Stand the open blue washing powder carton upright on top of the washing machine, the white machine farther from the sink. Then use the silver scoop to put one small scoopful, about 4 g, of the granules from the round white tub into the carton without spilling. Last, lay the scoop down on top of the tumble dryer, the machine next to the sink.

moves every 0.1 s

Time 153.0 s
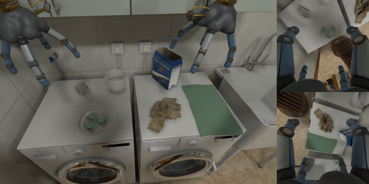C543 R558568382488599507542498591196t500390679i609500679m500609679r391500679e644537317 L414568365506599513593490535195t500610679i610500679m500390679r390500679e344528281

R500499499 L500499499t500499500i499500500m500501500r501500500
R500504501501500500500 L500503500500502500500t500494500i494500500m500506500r506500500
R501512504502499501500 L501509502500505501500t500488500i488500500m500512500r512500500
R502522510504498501500 L503517505500509502500t500489500i488500500m500512500r512500500
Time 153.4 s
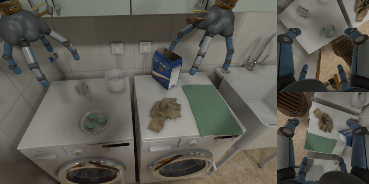C543 R558572384488599509541497591196t500390679i609500679m500609679r391500679e644539317 L415571366505599512595491530182t500601679i601500679m500399679r399500679e345529282

R502532515506497502500 L504525508500514503500t500491500i489500500m500511500r511500500
R502539519508497503500e508530499 L504530510501516504500t500494500i489500500m500511500r511500500
R503542523509497503500 L505532510501517504500t500495500i489500500m500511500r511500500
R503541526509497503500 L505532510500518504500t500495500i489500500m500511500r511500500
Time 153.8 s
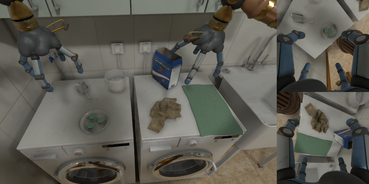C543 R559589393483597519537488592196t500390679i609500679m500609679r391500679e647551317 L416585371503599511600497505160t500592679i588500679m500412679r412500679e345537288

R501538529509497503500 L504533511500518504500t500493500i489500500m500511500r511500500
R501535533509497503500e500532504 L503533512501518504500t500492500i489500500m500511500r512500500
R501532537509496502500e497528506 L502531512501518504500t500491500i488500500m500512500r512500500
R500529540510497502500e494526508 L502530513501518504500t500491500i488500500m500512500r512500500e503512509
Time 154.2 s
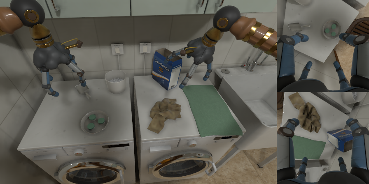C543 R559605409478593529532478592196t500390679i609500679m500609679r391500679e648565318 L418600377500599511597503477137t500583679i574500679m500426679r426500679e346545294

R500526542509497503500e492526510 L501530515501517504500t500491500i488500500m500512500r512500500e507519515
R500520544509497503500e490524511 L500526516501517504500t500491500i488500500m500512500r512500500
R500518546509497502500e487520514 L500528517500518503500t500491500i488500500m500512500r512500500
R499514547509497502500e485518515 L499526519500518504500t500491500i488500500m500512500r512500500
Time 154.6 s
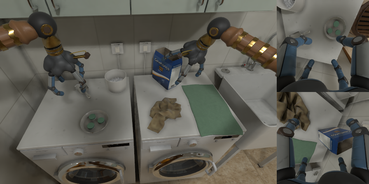C543 R558614430472588538528469591196t500390679i609500679m500609679r391500679e643574323 L417612385497599511587508451112t500571679i560500679m500440679r440500679e349552299

R499511548509498502500e482516518 L498526520501518504500t500488500i488500500m500512500r512500500
R499509546508498502500e481513518 L497524520501518504500t500488500i488500500m500512500r512500500
R499508543508498502500e481513517 L497524520501518504500t500488500i487500500m500513500r513500500
R499505535507499502500e483510515 L497523522501518504500t500487500i487500500m500513500r513500500
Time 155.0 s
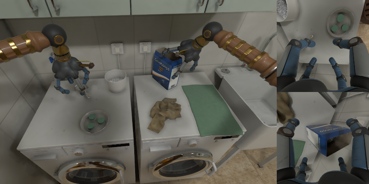C543 R558619450468583546526461589196t500390679i609500679m500609679r391500679e636580330 L416624394494599512569513429083t500557679i546500679m500454679r454500679e352557305

R500504524505499501500e487507511 L496523523501518504500t500487500i487500500m500513500r513500500
R500500513 L494522523501517504500t500487500i494500500m500506500r506500500
L494522524501517504500t500487500i494500500m500506500r506500500
L493522525501518503500t500487500i496500500m500504500
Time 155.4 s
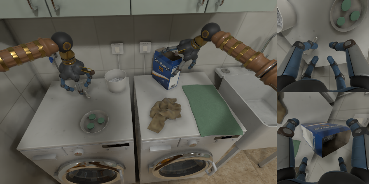C543 R557620455467581548526459588196t500390679i609500679m500609679r391500679e633582332 L414634406492599514546516413057t500540679i536500679m500464679r464500679e357562310

L492521526502518504500t500493497i486500495m500514495r514500495
L491520527502518504500t500498500i498500500m500502500r502500500
L491520528501518504500t500499500i501500500m500499500r499500500
L490520528501518504500
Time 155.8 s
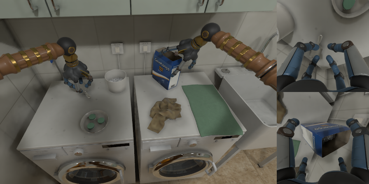C543 R557620455467581548526459587196t500390679i609500679m500609679r391500679e633582332 L409644418491598516519518403048t500535679i532500678m500468678r468500678e362566316

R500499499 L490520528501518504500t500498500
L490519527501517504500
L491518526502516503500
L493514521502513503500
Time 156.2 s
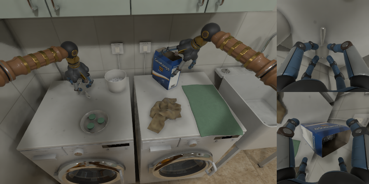C543 R558620455467581548526459587196t500390679i609500679m500609679r391500679e633582332 L405653430490598519493518402048t500534679i534500679m500466679r466500679e368570321

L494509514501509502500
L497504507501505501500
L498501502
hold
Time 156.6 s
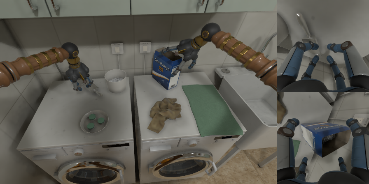C543 R558620455467581548526459587196t500390679i609500679m500609679r391500679e633582332 L404655434490597520486519403048t500534679i534500679m500466679r466500679e370572323

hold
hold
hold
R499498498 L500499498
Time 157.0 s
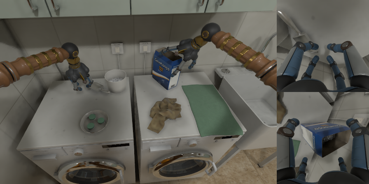C543 R558620455467581548526459587196t500390679i609500679m500609679r391500679e633582332 L404655434490597520486519403048t500534679i534500679m500466679r466500679e370572323

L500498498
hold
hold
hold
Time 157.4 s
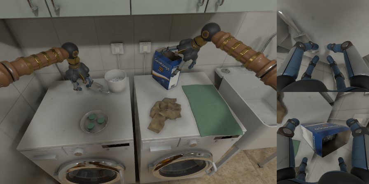C543 R557620455467581548526459587196t500390679i609500679m500609679r391500679e633582332 L404655434490597520486519403048t500534679i534500679m500466679r466500679e370572323

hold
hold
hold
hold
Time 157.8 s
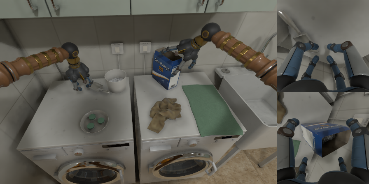C543 R557620455467581548526459587196t500390679i609500679m500609679r391500679e633582332 L404655434490597520486519403048t500534679i534500679m500466679r466500679e370572323

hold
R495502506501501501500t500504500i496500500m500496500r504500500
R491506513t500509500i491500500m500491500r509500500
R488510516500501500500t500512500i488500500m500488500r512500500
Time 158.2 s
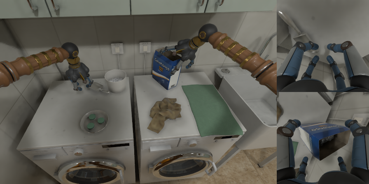C543 R555622459467581549527459587187t500397679i603500679m500603679r397500679e630583334 L404655434490597520486519403048t500534679i534500679m500466679r466500679e370572323

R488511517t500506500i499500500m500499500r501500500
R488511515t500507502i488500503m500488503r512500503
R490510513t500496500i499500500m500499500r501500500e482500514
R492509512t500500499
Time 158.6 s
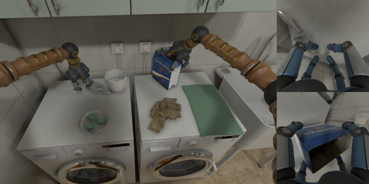C543 R550627466467581549527459587174t500401680i595500681m500595681r405500681e623584339 L404655433490597520486519403048t500534679i534500679m500466679r466500679e370572323

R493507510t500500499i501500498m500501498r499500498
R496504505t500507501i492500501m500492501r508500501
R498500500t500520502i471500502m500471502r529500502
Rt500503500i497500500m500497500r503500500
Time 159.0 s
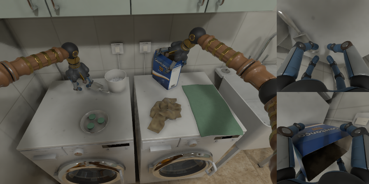C543 R549629468467581549527458587148t500413681i581500681m500581681r418500681e620584341 L404655433490597520486519403048t500534679i534500679m500466679r466500679e370572323

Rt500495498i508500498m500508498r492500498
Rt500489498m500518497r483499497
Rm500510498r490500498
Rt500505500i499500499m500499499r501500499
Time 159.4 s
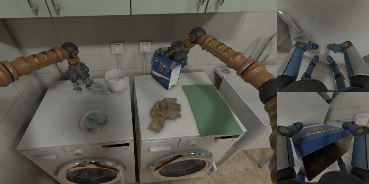C543 R549629468467581549527458587172t500404679i595500679m500596679r403500679e620584341 L404655433490597520486519403048t500534679i534500679m500466679r466500679e370572323

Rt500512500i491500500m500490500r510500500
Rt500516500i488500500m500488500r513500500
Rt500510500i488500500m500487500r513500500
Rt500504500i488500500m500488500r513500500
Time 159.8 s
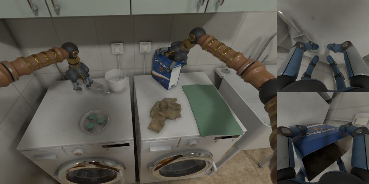C543 R549629468467581549527458587144t500419679i582500679m500582679r417500679e620584341 L404655433490597520486519403048t500534679i534500679m500466679r466500679e370572323

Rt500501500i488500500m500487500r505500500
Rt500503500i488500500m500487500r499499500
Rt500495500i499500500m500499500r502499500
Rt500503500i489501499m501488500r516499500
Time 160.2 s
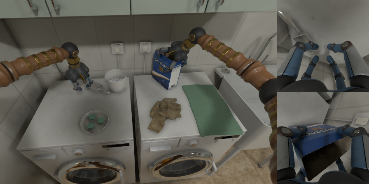C543 R549629468467581549527458587140t500418679i575499679m498577679r418501678e620584341 L404655433490597520486519403048t500534679i534500679m500466679r466500679e370572323

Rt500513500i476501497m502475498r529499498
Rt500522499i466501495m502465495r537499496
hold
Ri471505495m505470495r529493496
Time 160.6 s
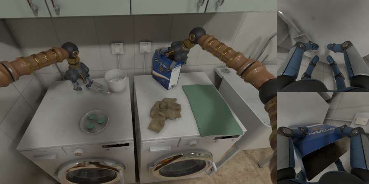C543 R549629468467581549528458587129t500423679i569495679m495571679r427506679e620584341 L404655433490597520486519403048t500534679i534500679m500466679r466500679e370572323

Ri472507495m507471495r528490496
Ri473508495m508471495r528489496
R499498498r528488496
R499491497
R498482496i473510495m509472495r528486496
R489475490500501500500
